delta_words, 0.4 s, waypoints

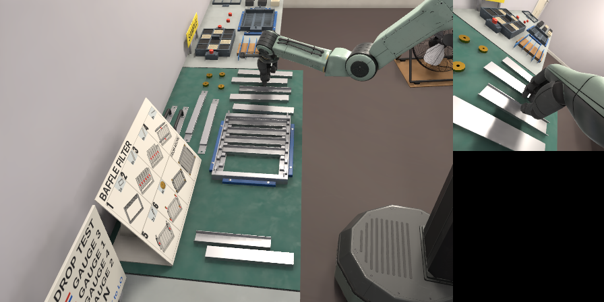R 104 925 1443, 0 100 0, 14 1 99, 13, tips 19 40 149, 31 72 150, 8 72 149, -13 49 79. Base. Camera 976, -4 67 74, 100 6 0

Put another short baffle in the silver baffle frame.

R right 2 down 31 near 1 tipaway 1 close 1i500500500m500500500r500500500
